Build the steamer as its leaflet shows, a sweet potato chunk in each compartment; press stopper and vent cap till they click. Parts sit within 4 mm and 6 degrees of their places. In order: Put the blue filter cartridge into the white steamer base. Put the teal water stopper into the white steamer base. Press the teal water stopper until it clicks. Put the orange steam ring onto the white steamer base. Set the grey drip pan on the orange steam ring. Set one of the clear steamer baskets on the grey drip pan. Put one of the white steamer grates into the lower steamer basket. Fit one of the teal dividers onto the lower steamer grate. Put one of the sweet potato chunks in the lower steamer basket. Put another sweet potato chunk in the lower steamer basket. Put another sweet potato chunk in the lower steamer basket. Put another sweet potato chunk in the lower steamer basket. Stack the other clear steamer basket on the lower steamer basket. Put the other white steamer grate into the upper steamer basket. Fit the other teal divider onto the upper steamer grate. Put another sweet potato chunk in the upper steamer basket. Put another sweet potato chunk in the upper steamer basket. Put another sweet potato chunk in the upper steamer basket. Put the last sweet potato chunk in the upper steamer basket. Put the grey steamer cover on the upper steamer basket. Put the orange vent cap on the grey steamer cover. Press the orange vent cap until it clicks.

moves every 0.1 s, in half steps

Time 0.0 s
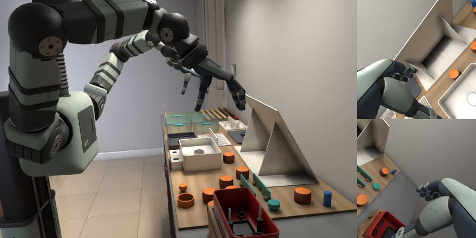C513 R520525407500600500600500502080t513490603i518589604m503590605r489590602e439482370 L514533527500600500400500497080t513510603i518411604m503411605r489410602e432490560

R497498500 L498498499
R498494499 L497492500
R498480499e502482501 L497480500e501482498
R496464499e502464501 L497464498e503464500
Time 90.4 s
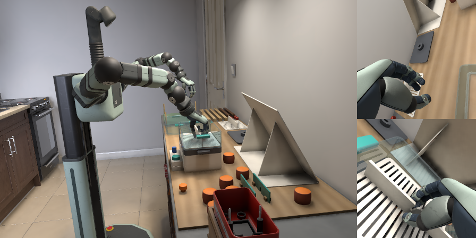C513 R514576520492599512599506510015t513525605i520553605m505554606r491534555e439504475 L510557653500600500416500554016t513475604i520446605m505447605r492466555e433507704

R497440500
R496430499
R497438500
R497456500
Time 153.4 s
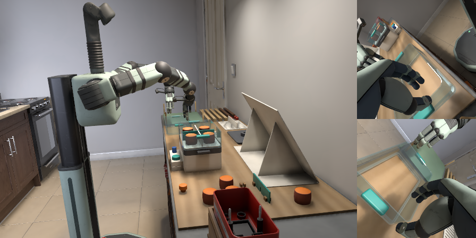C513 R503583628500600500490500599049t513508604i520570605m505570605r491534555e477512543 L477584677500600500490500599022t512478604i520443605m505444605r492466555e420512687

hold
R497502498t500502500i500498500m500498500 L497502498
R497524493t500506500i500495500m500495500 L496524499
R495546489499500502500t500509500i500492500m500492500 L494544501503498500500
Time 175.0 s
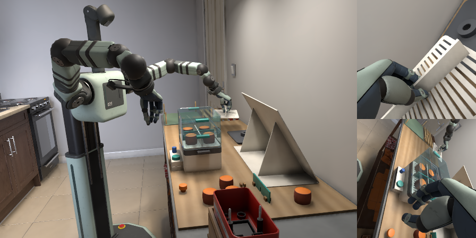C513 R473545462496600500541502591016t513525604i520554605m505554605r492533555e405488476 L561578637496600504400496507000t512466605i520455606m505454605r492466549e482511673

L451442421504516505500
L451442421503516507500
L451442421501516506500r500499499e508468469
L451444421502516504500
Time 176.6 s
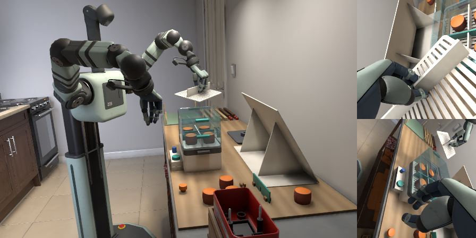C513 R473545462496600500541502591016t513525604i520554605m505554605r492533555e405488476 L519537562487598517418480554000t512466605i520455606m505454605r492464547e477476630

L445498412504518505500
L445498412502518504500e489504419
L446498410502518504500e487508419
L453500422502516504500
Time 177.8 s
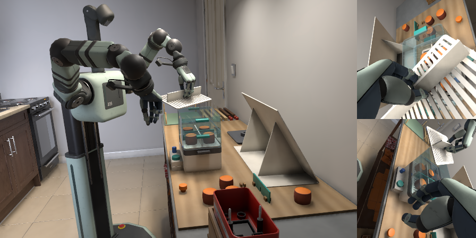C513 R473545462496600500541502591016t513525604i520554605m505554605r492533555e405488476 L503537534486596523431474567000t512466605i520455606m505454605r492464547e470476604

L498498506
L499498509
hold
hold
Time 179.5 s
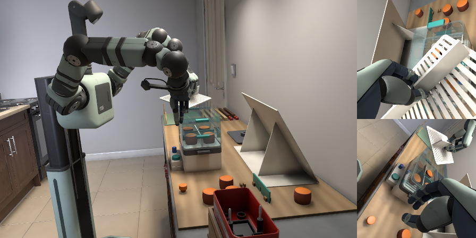C513 R497545455496600499514502599016t513525604i520554605m505554605r492533555e429488450 L505537533480596518415474545000t512466605i520455606m505454605r492464547e455476591

B509443564
Lt502489496i499505498m500505497 B509441566
B509441566
B509440566
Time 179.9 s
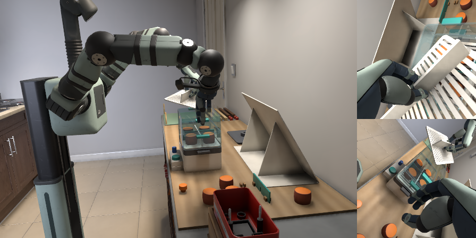C513 R516545454497600498494502600016t513525604i520554605m505554605r492533555e450488436 L508537533477596513407474527000t512466605i520455606m506453605r492464547e447476580

B508442565
B508445562
B508447559
B507451555
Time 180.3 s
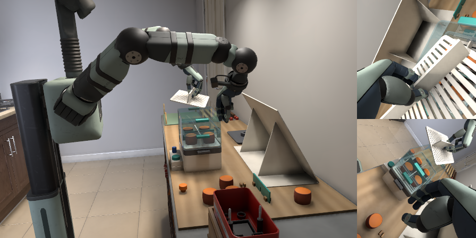C513 R533545457497600498475501597016t513525604i520554605m505554605r492533555e472488426 L511537533475596509404474509000t512466605i520454606m506453605r492464547e442476567

B506455551
B505459546
B504464540
B504470533
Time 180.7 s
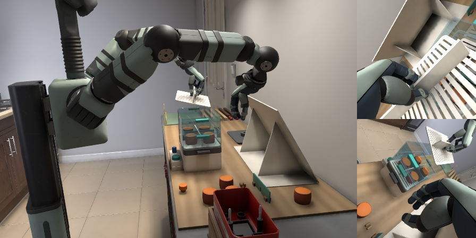C513 R546545462497600497461501592016t513525604i520554605m505554605r492533555e489488422 L512537533474596505404474495000t512466605i520454606m506453605r492464547e439476557

B503477526
B502483519
B501490511
hold
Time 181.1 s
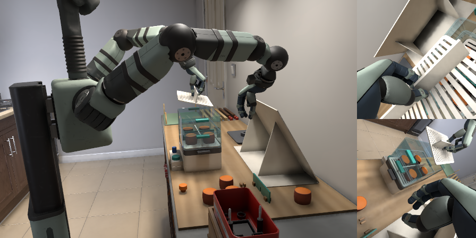C513 R551545464498600497455502589016t513525604i520554605m505554605r492533555e497488421 L513537533474596503404474489000t512466605i520454606m506453605r492464547e438476553

hold
hold
hold
hold
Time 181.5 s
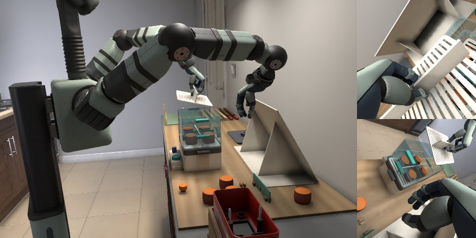C513 R550544465498600497455502589016t513525604i520554605m505554605r492533555e497488421 L513537534474596503404474489000t512466605i520454606m506453605r492464547e438476553

L502502487
L503506478500502500500
L502506477
L501504481500502500500
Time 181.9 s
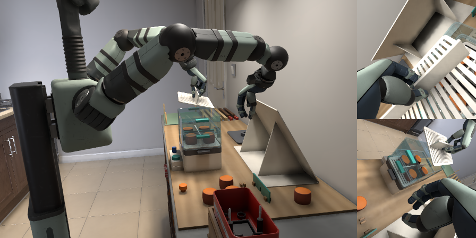C513 R551545464498600497455501589016t513525604i520554605m505554605r492533555e497488421 L514538530474596504404474490000t512466605i520454606m506453605r492464547e440477550

L500502490
hold
hold
hold
hold
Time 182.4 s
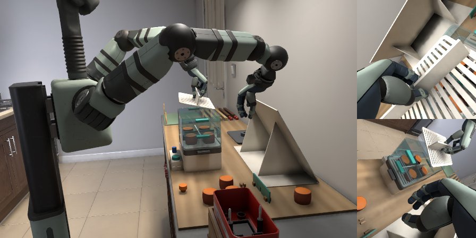C513 R551545464498600497455502589016t513525604i520554605m505554605r492533555e497488421 L515538528473596504404474490000t512466605i520454606m506453605r492464547e441477549

hold
hold
L496498502
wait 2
Lt503490497m499506498
L497502490500498500500
L499508474500494500500
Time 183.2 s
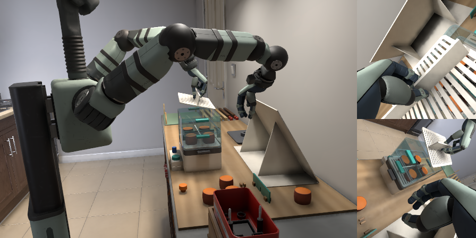C513 R551545464498600497455502589016t513525604i520554605m505554605r492533555e497488421 L515539528473596504404474490000t513467605i520454606m506454605r492464547e441477548

L499514467502492501500
L499516470502494501500
L498516479500496500500
L495516489
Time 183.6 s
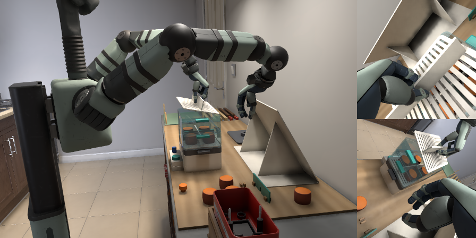C513 R551545464498600497455501589016t513525604i520554605m505554605r492533555e497488421 L515542521472596503405473485000t513467605i520454606m505454605r492464547e444479544

L496516495
L496516495
L498516496t501489496m499504498
L500516497
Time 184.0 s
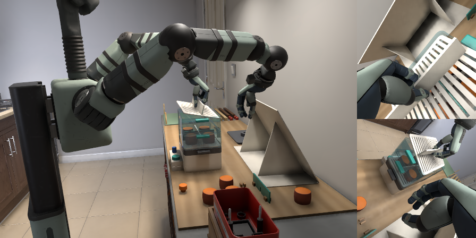C513 R551545465498600497455502589016t513525604i520554605m505554605r492533555e497488421 L515546520472596503405473485000t513467605i520454606m505454605r492464547e445480544

L500518503497500500500
L501520506494498498500
L499516504494498498500
hold
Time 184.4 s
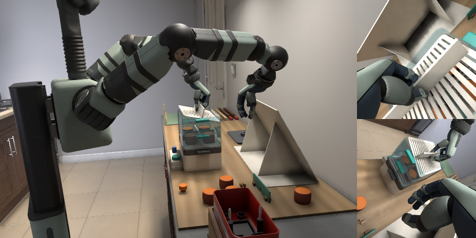C513 R551545464498600497455502589016t513525604i520554605m505554605r492533555e497488421 L516551520473596500405473485000t513466605i520454606m505454605r492464547e446482547

hold
hold
L496512502500502500500
L496528502500504497500
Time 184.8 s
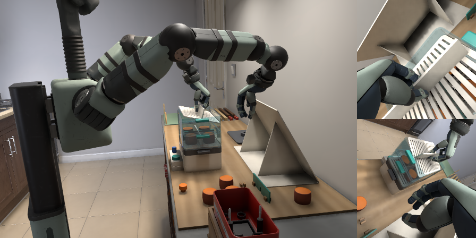C513 R551545464498600497455501589016t513525604i520554605m505554605r492533555e497488421 L516552520473596500405473485000t513466605i520455605m505454605r492464547e447483547

R496498502 L493534503500502490500
L489532502501500481500
L486528502501500474500
L484524501501502474500
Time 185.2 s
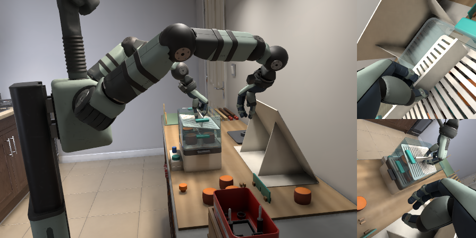C513 R551545464498600497455502589016t513525604i520554605m505554605r492533555e497488421 L515560520485599501402486486000t513466605i520454606m505454605r492464547e446484554

L487520501501500478500e499512526
L492516501500500483500
Lt501490497m500506497
L494500501
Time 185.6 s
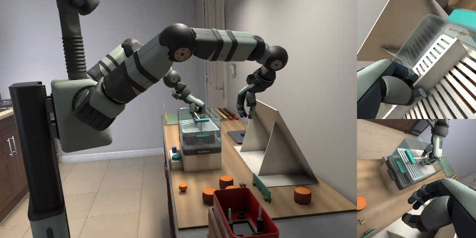C513 R551545464498600497455502589016t513525604i520554605m505554605r492533555e497488421 L514563520498600502401498486000t513466605i520454606m505454605r492464547e445486558

L494500501501500498500
hold
hold
R497504498500510500500t500499500i500501500m500501500 Lt501492497i499504499m500504498
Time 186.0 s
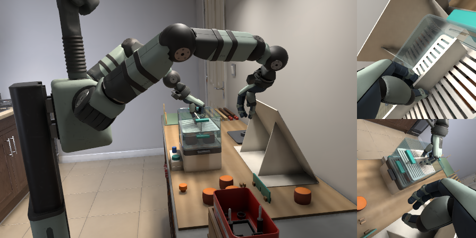C513 R551545464498600497455502589016t513525604i520554605m505554605r492533555e497488421 L514563520499600502401499486000t512466605i520454606m505454605r492464547e445486558

R499514494500520500500 Lt500497499i500501499m500502499
R500520490500528500500 Lt500501500i500500499m500499500
R502524487498534499500 Li500499500
R504526488500534497500 Lt500501500
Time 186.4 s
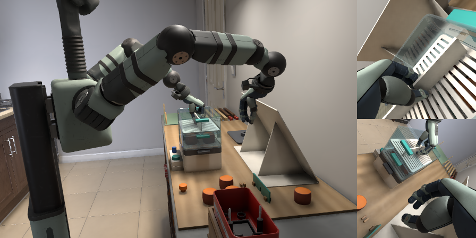C513 R552549462497600497474502597018t513524604i520555605m505555605r492533555e496490414 L514563520498600502401499486002t512467605i521453605m505452606r492464547e445486558

R503526490500534497500 Lt500501500i500499500m500499500
R501526488500536500500 Lt500503500i500497500m500497500
R502526487500536500500 Lt500507499i500494499m500493499r500501502
R504526488500534497500 Li499494500r500501504
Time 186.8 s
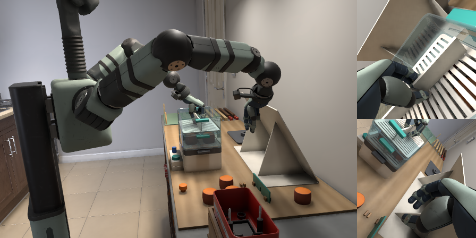C513 R553556459497600498501502600018t513524604i520555605m505555605r492533555e494493405 L514563520498600502401499486008t512470605i521449605m505449605r492465547e445486558

R504526488500534497500 L497494500t500505500i499497500m500497500r500501506
R504526488500536500500 L497472500t500502500m500501500
R504526488500536500500 L498446503i500501500r500501504
R502526487500534497500 L490428515m500501500
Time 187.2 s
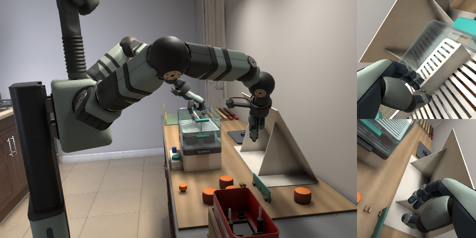C513 R555562457497600499528502596018t513524604i520555605m505555605r492533555e492497399 L514557520498600502401499486015t512474604i520446605m505446605r492466554e443483558

R502526487500534497500 L479422529500502500500
R503526490500536500500e498524482 L463446555500504500500
R503526490500536500500 L453476580500506500500
R504526491498536499500 L449488592497506500500e441510583
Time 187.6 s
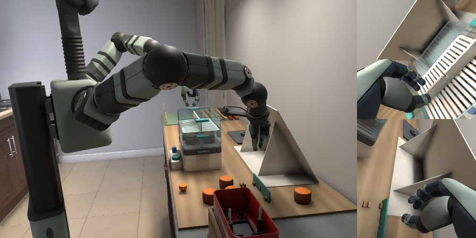C513 R556569454498600500553501585018t513524604i520555605m505555605r492533555e490502393 L507546532499600502401499489015t512474604i520447605m505447605r492467555e431478568

R504526491498534499500 L449490589497506500500e439516579
R502528487498534499500 L447494588500506500500e433518570
R503526485500534497500 L448494586500506500500e430522563
R503526485501534498500 L450494584500506500500e428528559
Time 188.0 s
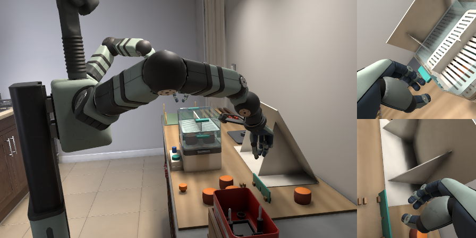C513 R558575451499600500574501567018t513524604i520555605m505555605r492533555e490504391 L496544552499600501400499494015t512474604i520447605m505447605r492467555e415482585

R504526488500536500500 L448496586500506500500
R504526488498536499500 L449498589500504500500
R503526490500534497500 L449496589498506499500
R504526488500534497500 L447496588498506499500
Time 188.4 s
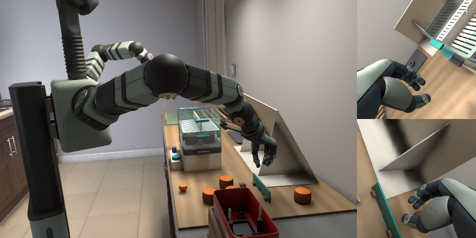C513 R559581448499600500589500545018t513524604i520555605m505555605r492533555e491506392 L485544571500600501400500498015t512474604i520447605m505447605r492467555e397490595

R502526487500536500500 L449496589500506500500
R504526488500536500500 L450494587500506500500
R504526488498534499500 L453494582500504500500
R504522488498526499500 L461498568500504500500
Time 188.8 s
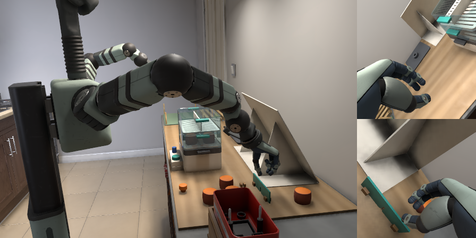C513 R561587446500600500598500519018t513524604i520555605m505555605r492533555e494506396 L474543591500600500400500502015t512474604i520447605m505447605r492467555e383499600

R501514491500520500500 L471498548
R499506494 L484496523500502500500
R500502497 L494498505
hold
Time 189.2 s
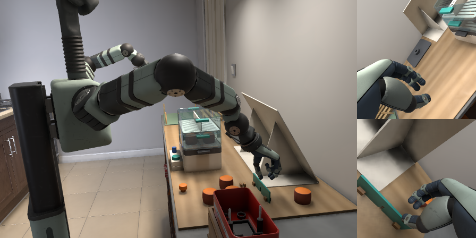C513 R561590445500600500600500510018t513524604i520555605m505555605r492533555e496506398 L470543598500600500400500504015t512474604i520447605m505447605r492467555e379502601

hold
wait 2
R498498499 L498498499
R500500497 L500498497
hold
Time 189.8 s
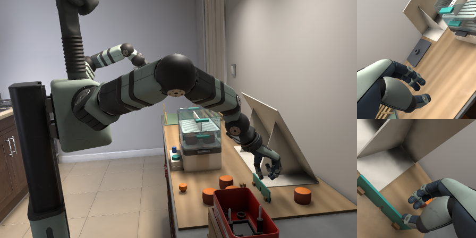C513 R562590445500600500599500510018t513524604i520555605m505555605r492533555e496506398 L470543598500600500400500504015t512474604i520447605m505447605r492467555e380502601

hold
R498498499
hold
R496508499501502498500
R491530496
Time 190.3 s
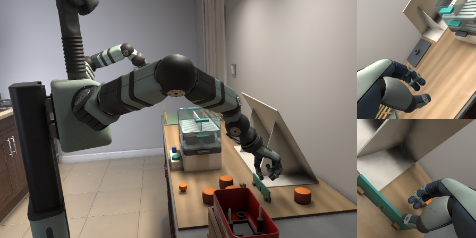C513 R562591444500600500600500510018t513524604i520555605m505555605r492533555e496506398 L470543597500600500400500504015t512474604i520447605m505447605r492467555e380502601

R489544495500502500500
R492546497e514524508
R497532500 Le508504503
R498514499
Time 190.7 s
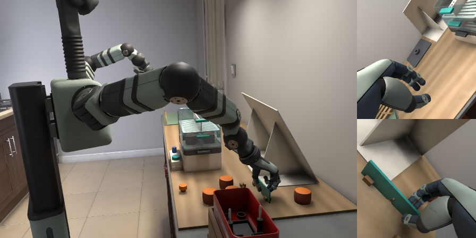C513 R560600444500600500600500509018t513524604i520555605m505555605r492533555e498511398 L470543597500600500400500504015t512474604i520447605m505447605r492467555e380502601

hold
hold
hold
Rt500503500i500497500m500497500
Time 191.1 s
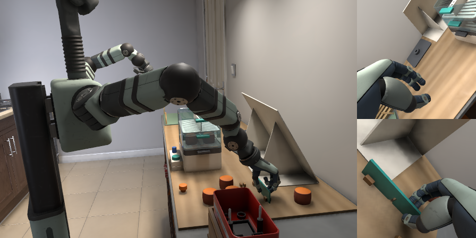C513 R560600444500600500600500509018t513524604i520555605m505555605r492533555e498511398 L470543597500600500400500504015t512474604i520447605m505447605r492467555e380502601

Rt500504500i500496500m500496500
Ri500496500m500495500
Rt500504500i500495500m500495500
Ri500495500m500495500
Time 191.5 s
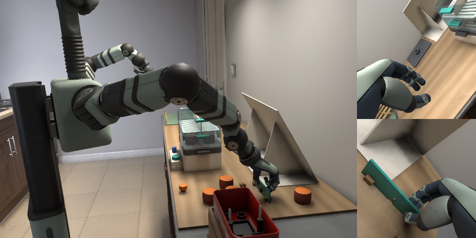C513 R560600444500600500600500509009t513528604i520550605m505549605r492533555e498511398 L470543597500600500400500504015t512474604i520447605m505447605r492467555e380502601

Rt500503500i500495500m500495500
Rt500504500i500495500m500495500
Ri500495500m500495500
Rt499500500i499497500m500499500
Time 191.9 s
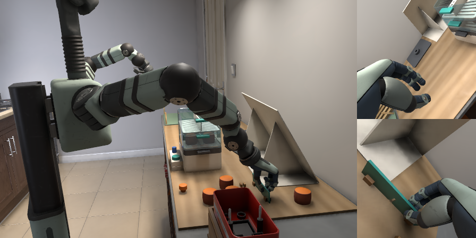C513 R560600444500600500600500509002t513530605i521545606m505545606r492533555e498511398 L470543597500600500400500504015t512474604i520447605m505447605r492467555e380502601

Rt500504498i499498498m500498498
Rt501507497m500497497r500500498
hold
Rt501507498i499497499m499496498r500500497
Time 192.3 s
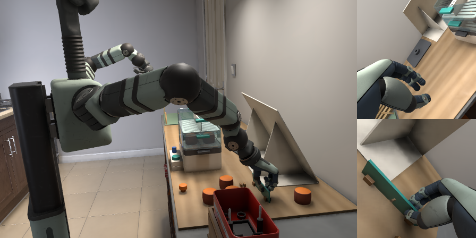C513 R560600444500600500600500509001t513531604i520545605m506545605r492533553e498511398 L470543597500600500400500504015t512474604i520447605m505447605r492467555e380502601

Rm499496499
Rr500500498
Ri499496499r500500498
hold
R497482500
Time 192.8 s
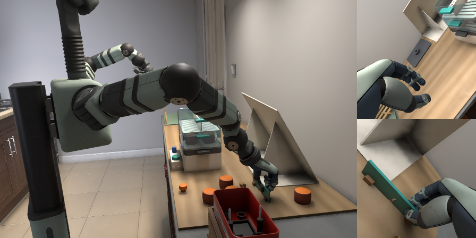C513 R560600444500600500600500509001t513531604i520544605m505544605r492533550e498511398 L470543597500600500400500504015t512474604i520447605m505447605r492467555e380502601

R495454507500496500500r500501499
R489430519500488500500
R480416535499480502500
R476408547499474502500r500501499
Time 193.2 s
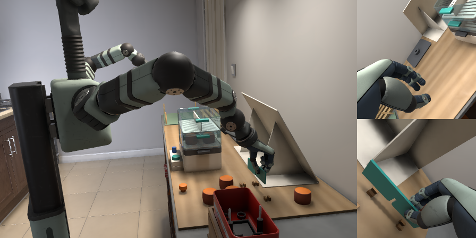C513 R558584450500600500598500520000t513531604i520544605m505544605r492534549e495505397 L470543597500600500400500504015t512474604i520447605m505447605r492467555e380502601

R474406553500470500500
R474410553499470502500
R473412552499470502500e488464513
R473410552499470502500e488466513
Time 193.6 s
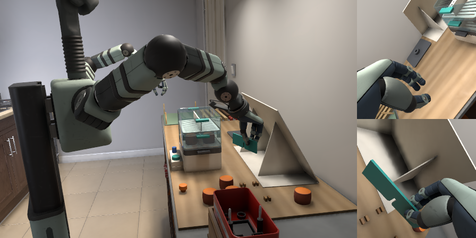C513 R552564461499600499591501542000t513531604i520544605m505544605r492535549e491496398 L470543597500600500400500504015t512474604i520447605m505447605r492467555e380502601

R473408552500470500500
R473408552500470500500
R473408552499468502500
R472420553499466502500
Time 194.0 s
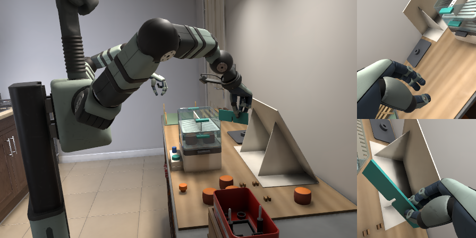C513 R546544473499600497578502562000t513531604i520544605m505544605r492535549e487487402 L470543597500600500400500504015t512474604i520447605m505447605r492467555e380502601

R471436558499466502500
R469456561499464502500
R469478561500464500500
R469492561502464501500
